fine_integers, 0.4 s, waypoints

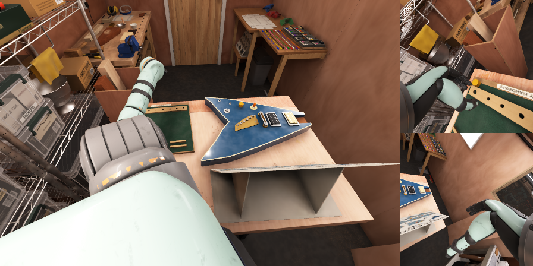R 339 38 574, 0 0 -100, 100 0 0, 81, tips 13 -10 103, 18 89 104, 3 90 105. L 126 780 95, 0 -1 -100, 62 -78 1, 32, tips 12 -17 104, 20 -62 105, 6 -61 105. Base. Head 60 49. Camera 31 71 605, 32 57 -75, 87 -50 0
33938,3826,57377,-22193,-22235,11,8060,1261,-1037,10329,1784,8899,10428,339,8963,10528,12592,77974,9476,29555,10366,-66,3160,1223,-1726,10431,2001,-6154,10542,572,-6139,10508,0,0,0,10519,8505

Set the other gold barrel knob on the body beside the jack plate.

33945,3818,57373,-22192,-22233,40,8060,1258,-1031,10331,1785,8896,10429,337,8960,10529,8197,80591,8471,28132,13895,-45,3166,1237,-1755,10461,2002,-6134,10539,574,-6173,10557,0,3,0,10494,8487
